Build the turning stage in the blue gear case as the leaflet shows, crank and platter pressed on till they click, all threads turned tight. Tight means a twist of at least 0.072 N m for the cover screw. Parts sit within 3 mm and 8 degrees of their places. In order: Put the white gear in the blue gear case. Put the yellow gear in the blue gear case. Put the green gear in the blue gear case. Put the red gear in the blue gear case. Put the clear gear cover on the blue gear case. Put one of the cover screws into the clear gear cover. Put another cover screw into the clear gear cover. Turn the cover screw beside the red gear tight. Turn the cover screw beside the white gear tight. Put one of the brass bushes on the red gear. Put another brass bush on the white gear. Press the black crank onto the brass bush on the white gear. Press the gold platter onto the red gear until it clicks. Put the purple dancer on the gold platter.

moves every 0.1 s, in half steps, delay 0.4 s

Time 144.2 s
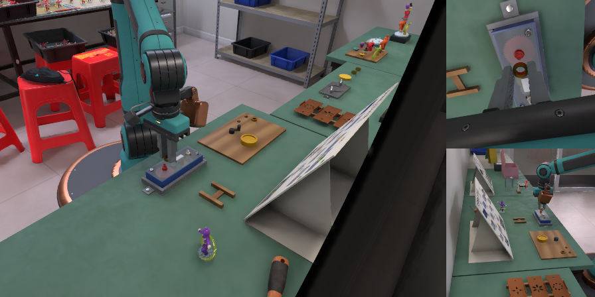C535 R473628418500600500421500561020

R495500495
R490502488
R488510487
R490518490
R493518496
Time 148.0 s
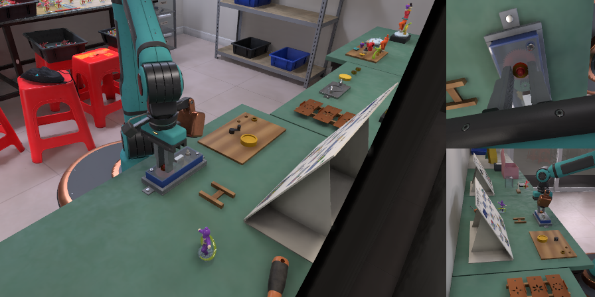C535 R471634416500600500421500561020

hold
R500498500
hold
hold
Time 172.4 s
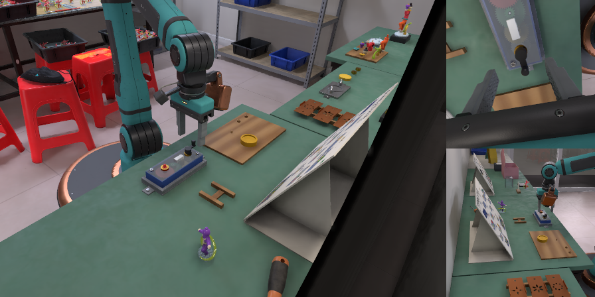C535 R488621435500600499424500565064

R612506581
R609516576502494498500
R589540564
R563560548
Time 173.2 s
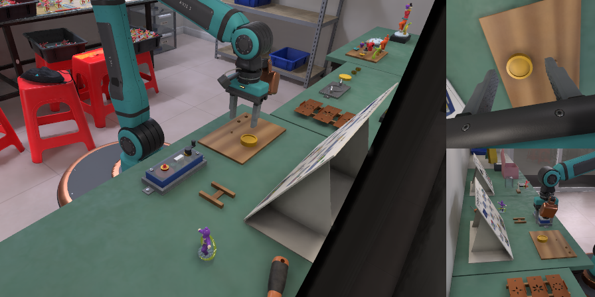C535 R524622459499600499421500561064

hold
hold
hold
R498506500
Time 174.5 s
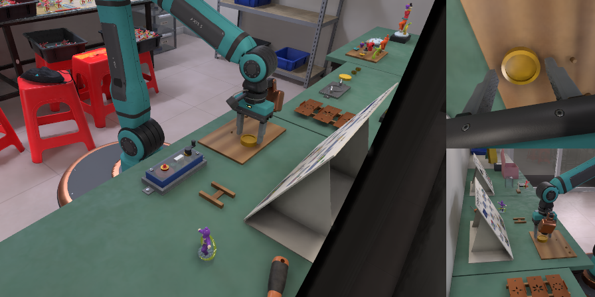C535 R529637463500600500421500561064

R500498502500500500460
R498498502500500500460
R498496502500500500490
R498496500500500500490
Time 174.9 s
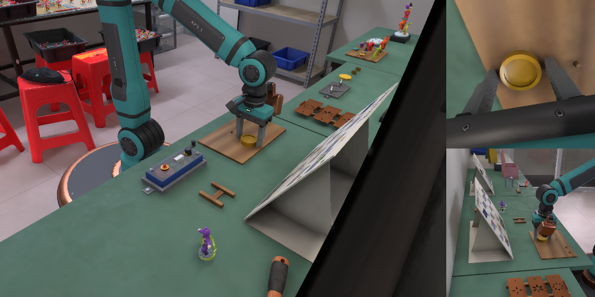C535 R529640463500600500421500561064

R500498500500500500490
hold
hold
R498498502
hold
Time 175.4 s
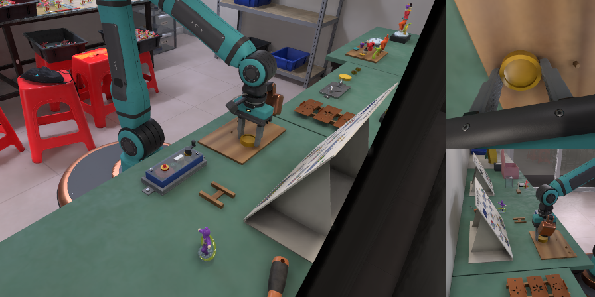C535 R529640463500600500421500561051

hold
hold
hold
R498486500
R498472500
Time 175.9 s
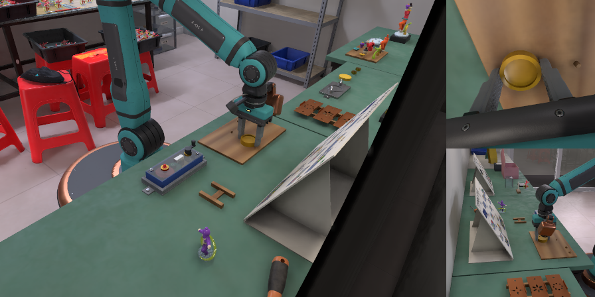C535 R529640463500600500421500561051

R498444502
R496420499
R482400488
R465396472
R437418452
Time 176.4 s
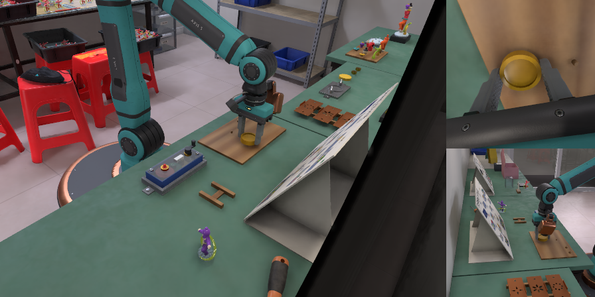C535 R529638463500600500421500561051

R416448435
R400476424
R395490418
R391498416
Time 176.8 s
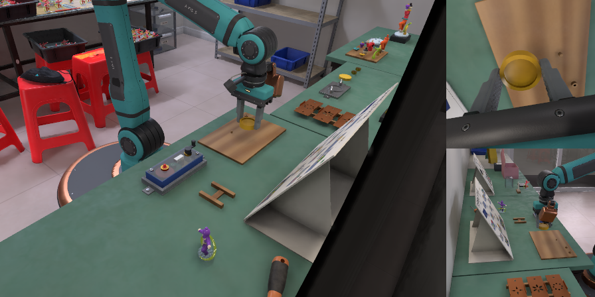C535 R525622460501600500421500561051

R391500416
R391500416
R391500416
R391502416
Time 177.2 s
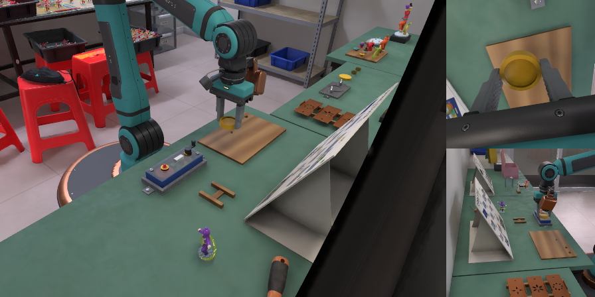C535 R509618448501600501421500561051

R395506418
R411526430
R430546446
R456554466
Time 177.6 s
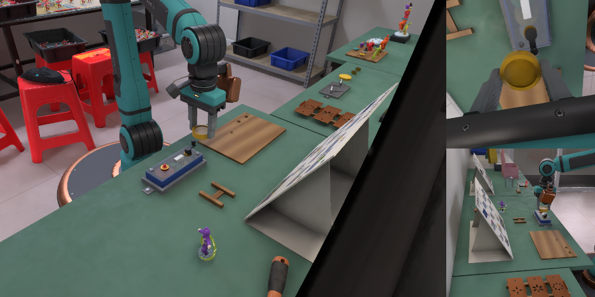C535 R493618435501600501421500561051

R477544483
R491526494
R496512499
hold
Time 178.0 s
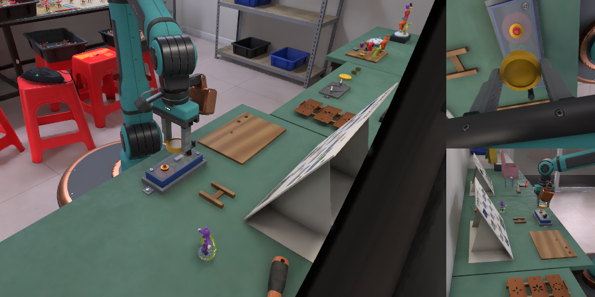C535 R477622422501600501421500561051

hold
hold
hold
R493500494
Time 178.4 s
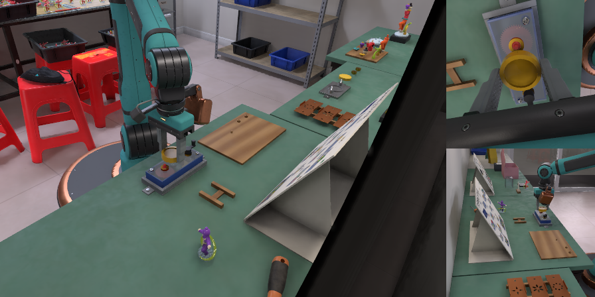C535 R475627421500600500421500561051

R485502485
R479504475
R476506470
R480506477
R488508487
R495508497
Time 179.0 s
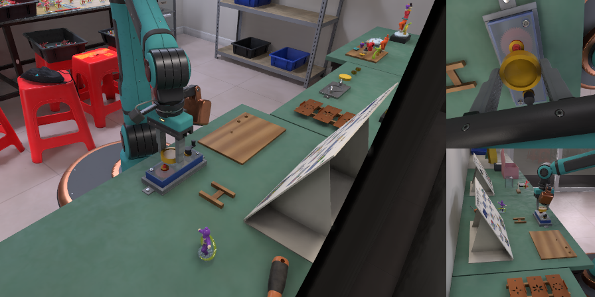C535 R474627420500600500421500561051

R498508500
R500510502
R500510502
hold
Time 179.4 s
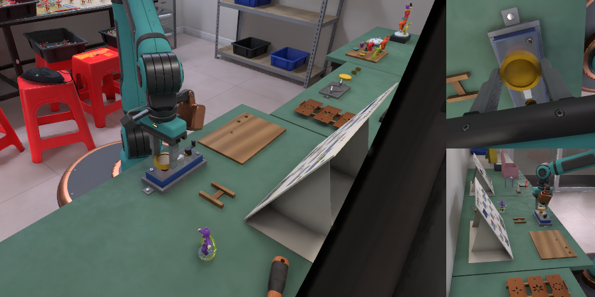C535 R471629416500600500421500561051

hold
hold
hold
R498504502
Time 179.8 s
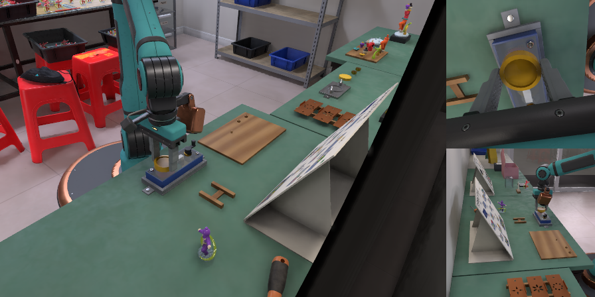C535 R471631416500600500421500561051

R498510502
R498514502
R500518502
R500520502
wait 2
R498510502
R498504502
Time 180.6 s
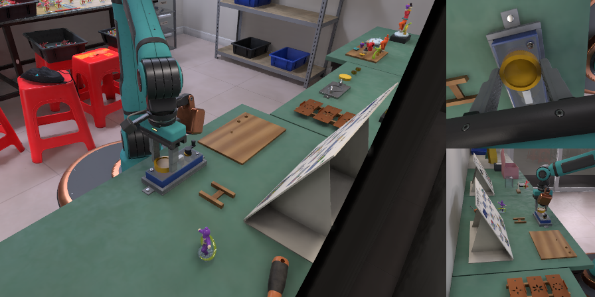C535 R471631416500600500421500561051

R498496502
R498490502
hold
hold
R500494502
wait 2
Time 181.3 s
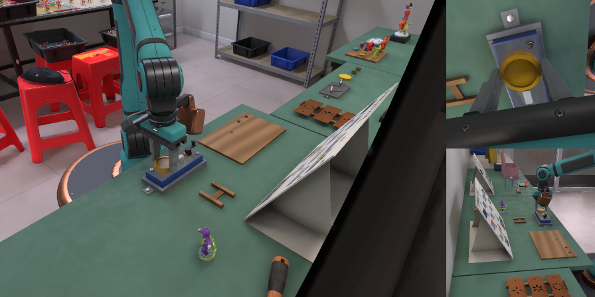C535 R471631416500600500421500561051

hold
R498500502
R498504502
hold
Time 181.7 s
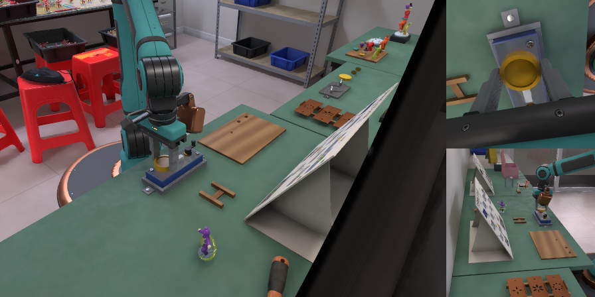C535 R471630416500600500421500561051

R500502502500500500510
R500500502500500500509
hold
hold
hold
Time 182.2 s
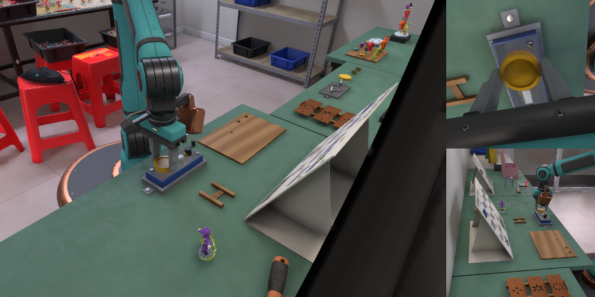C535 R471631416500600500421500561055

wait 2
R498486502
R498472500
R500446498498504500500
R506424489498512500476
R520416465500540500500
R534422436500570500500
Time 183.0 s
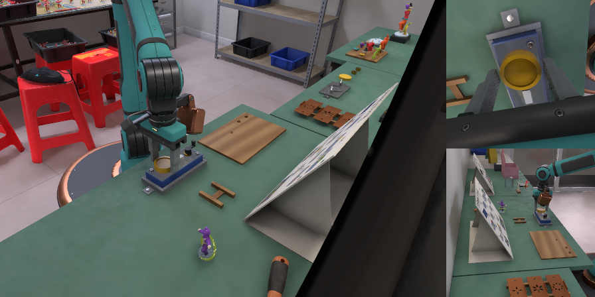C535 R471631416500600500421500561060

R549448406500598500500
R556474391500616500500
R559490384500624498500
R562496382500626498500
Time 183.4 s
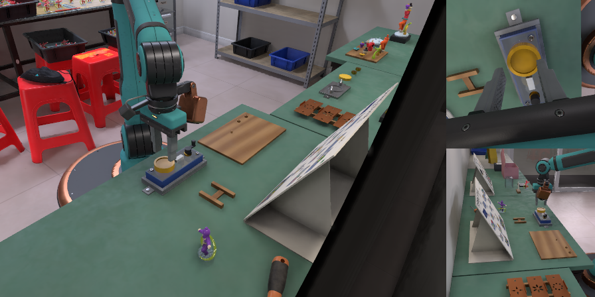C535 R472620414500600499426501567036

R562498382498626500500
R562500382498626500500
R562500382498628500500
R561500384498626500500
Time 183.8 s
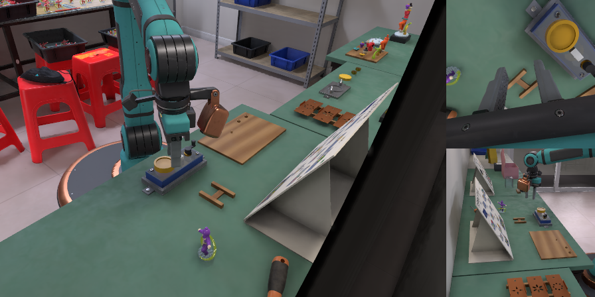C535 R481614397500600500478500598036

R557508394498614500500
R547518412498596500500
R531526441498564500500
R516526471498536500500
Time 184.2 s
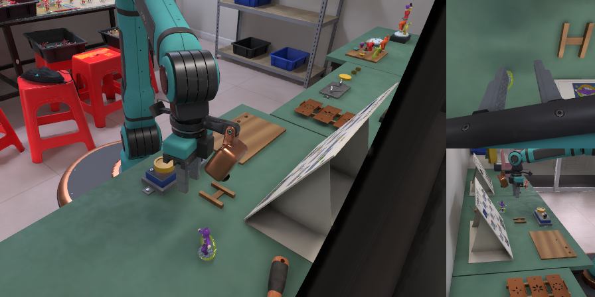C535 R491614376500600500550500587036

R506518491
hold
hold
hold
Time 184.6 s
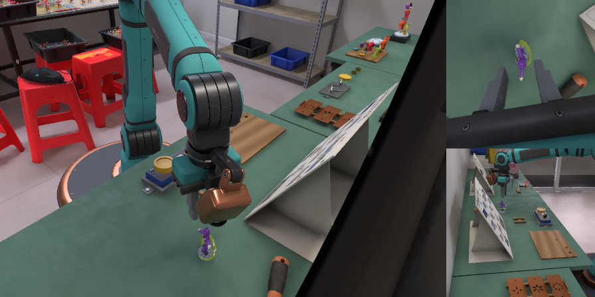C535 R499616361500600500588500548036

hold
R498508500
R498518500
R498536500
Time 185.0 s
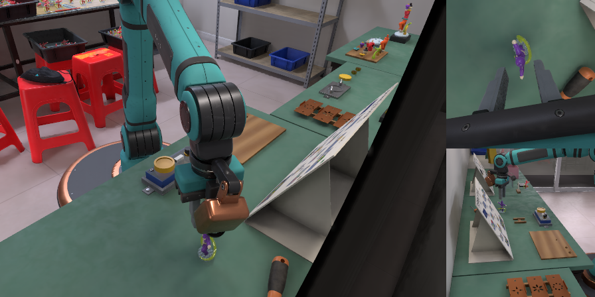C535 R500619359500600500592500539036

R500544502
R500542502
R499532504
R500518502500498498500
hold
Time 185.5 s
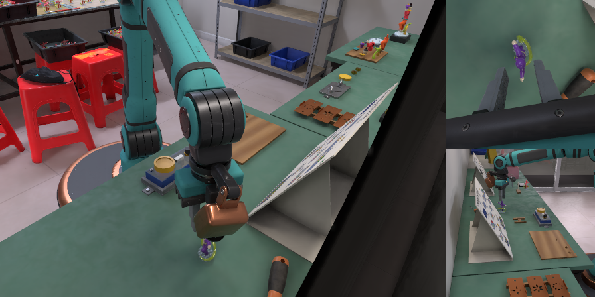C535 R500621359500600500592500539036

R498500502
R497498503500500500464
R497496503
hold
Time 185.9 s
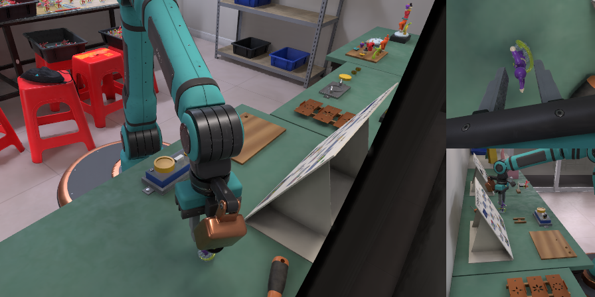C535 R500628359500600500592500539036

R500496502
hold
hold
hold
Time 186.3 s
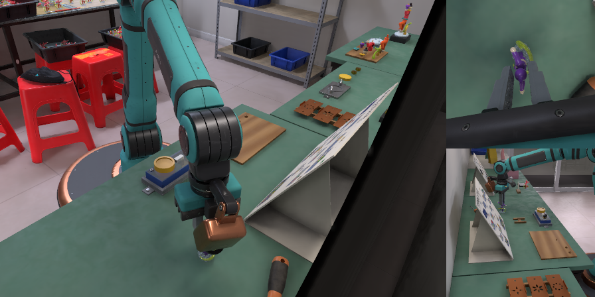C535 R500629359500600500592500540021

R500486502
R500472502
R500446502
R497422503
R491400514500506500500
R483392531500516500500
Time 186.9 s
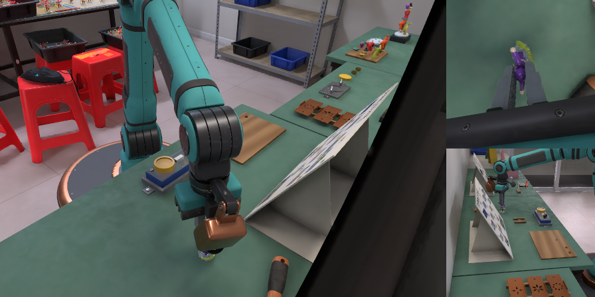C535 R500628359500600500592500540014

R469408559500532500500
R455434587500544500500
R443466604500554500500
R439484612500558500500
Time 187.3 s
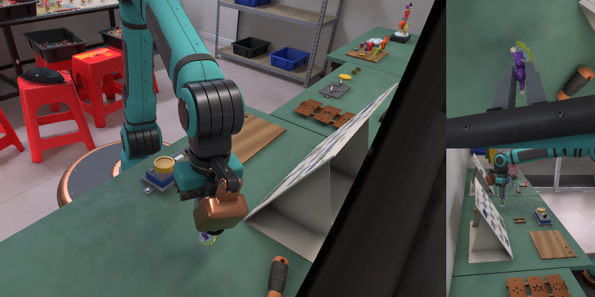C535 R500616359500600500592500538014

R439494614500560500500
R439496616500560500500
R439498616502560500500
R439498616502560500500
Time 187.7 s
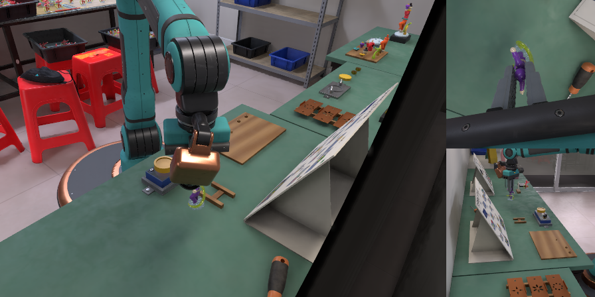C535 R494606371500600500598500517014

R439498616502560500500
R439500612500560500500
R446512601500552500500
R456528583500542502500
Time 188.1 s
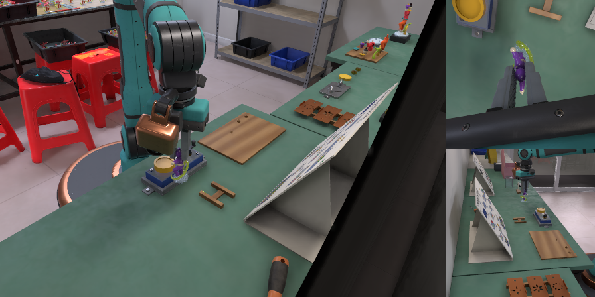C535 R482605393501600499597499478014

R470536553502526502500
R484532527502514500500
R494520511
hold
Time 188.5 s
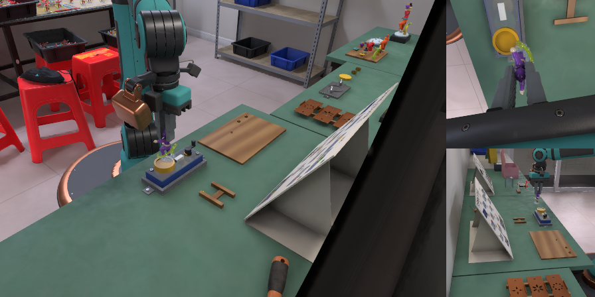C535 R473606411501600499585499447014

R498502502
hold
hold
hold
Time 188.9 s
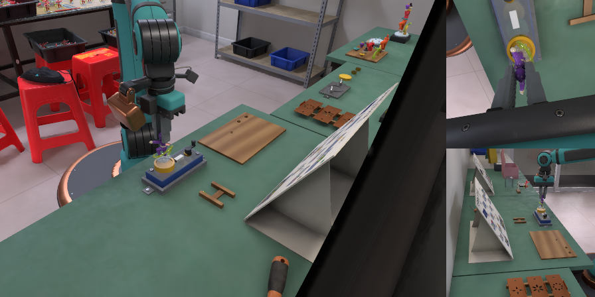C535 R470612416500600500580500440014

R501504504
R501510504
R501514504
R499512504
R499510504
R498506502
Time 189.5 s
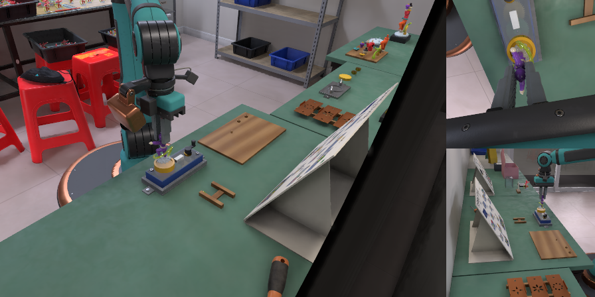C535 R470612416500600500580500440014

hold
hold
R500498502
hold
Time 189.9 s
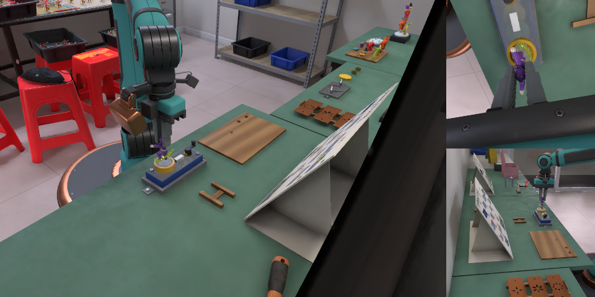C535 R471615416500600500580500440014

hold
hold
R498498502500500500520
hold
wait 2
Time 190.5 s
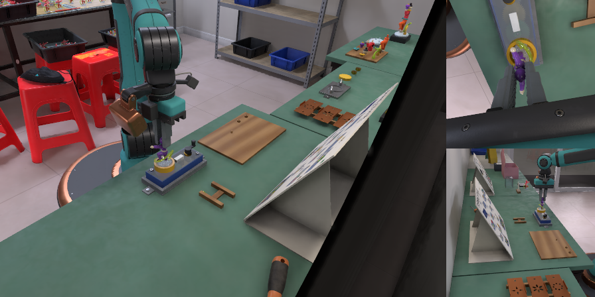C535 R471615416500600500580500440014

hold
hold
R500488502
R500472502
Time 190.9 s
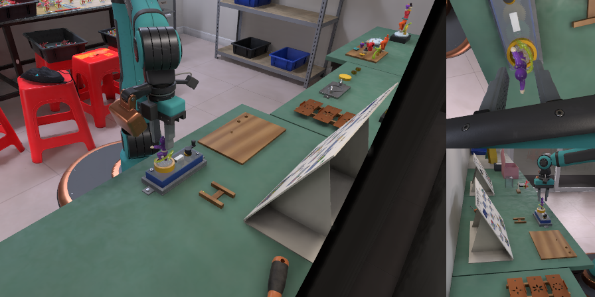C535 R471615416500600500580500440034

R500444502
R497420503
R492398517
R485386534
R479394551
R475410560
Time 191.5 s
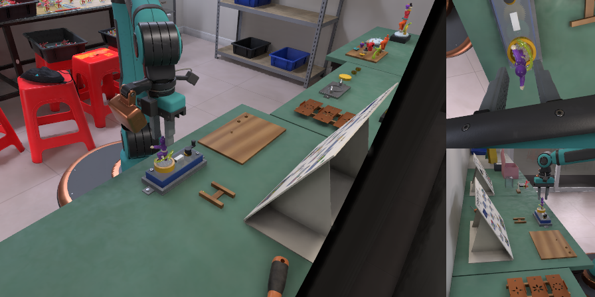C535 R471613416500600500580500440034

R479436553
R484458537
R492478521
hold
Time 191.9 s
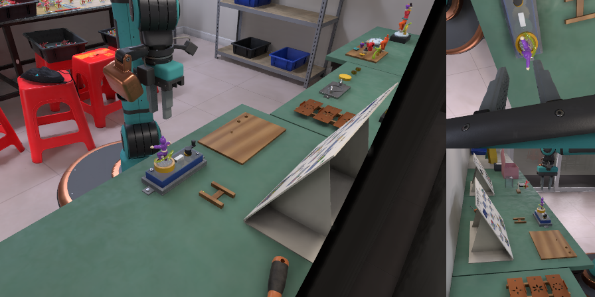C535 R469594420500600500580499440034

R497496503
hold
hold
R502496511
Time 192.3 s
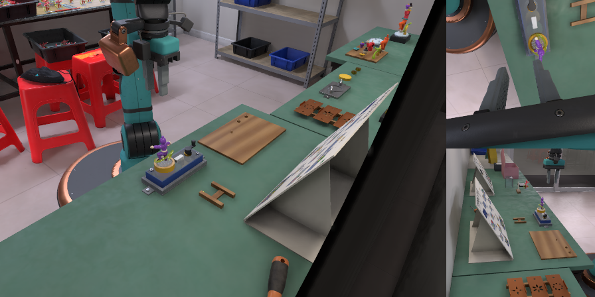C535 R466586427500600500580499440034

R505494524
R514492550
R521488574
R530484598
R536480612
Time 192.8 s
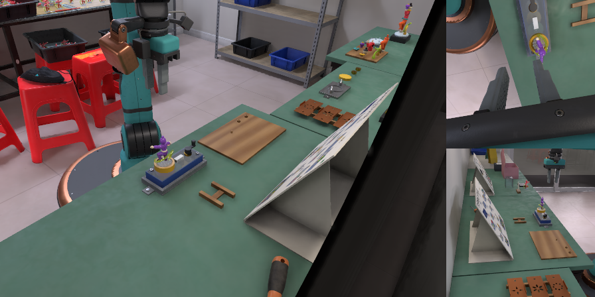C535 R466585428500600500580500440034

R538480620
R537480622
R535482614
R532484601
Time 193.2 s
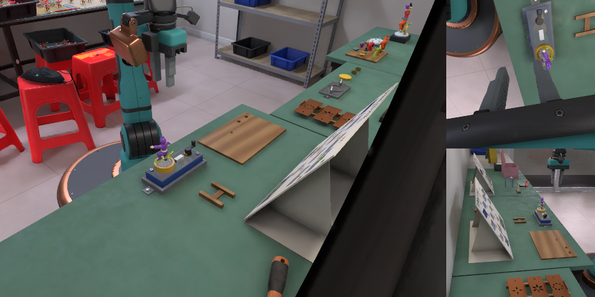C535 R469584436500600500580500440034

R523488576
R515490552
R508494528
hold
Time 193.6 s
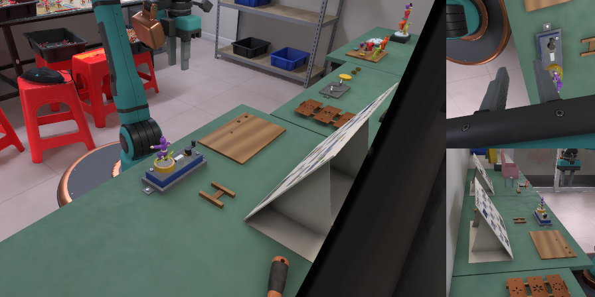C535 R476581456500600499580500440034

hold
hold
hold
hold
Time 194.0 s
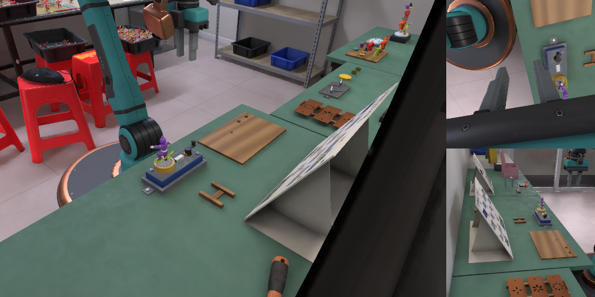C535 R480579468500600499580500440034

hold
R500500500
hold
R500500498
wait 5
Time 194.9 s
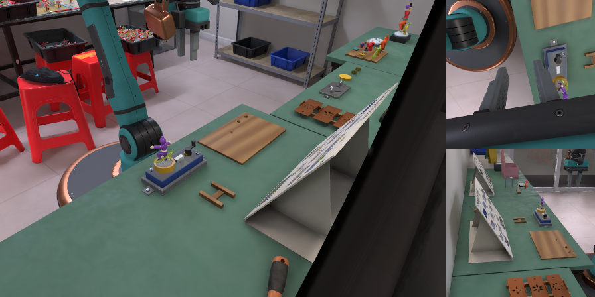C535 R480579469500600500580500440034

hold
hold
hold
hold
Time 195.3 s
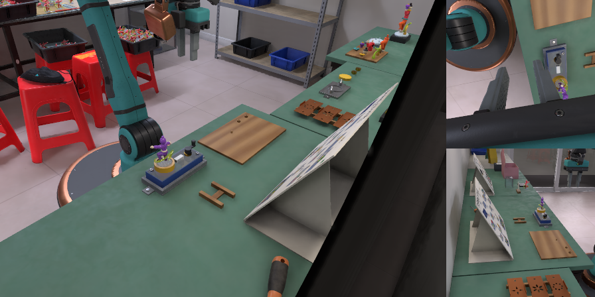C535 R480579469500600500580500440034

hold
hold
hold
hold
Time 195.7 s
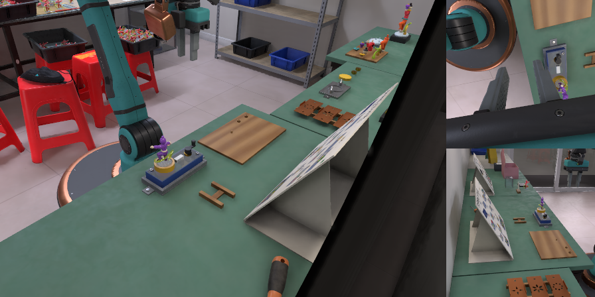C535 R480579469500600500580500440034

done
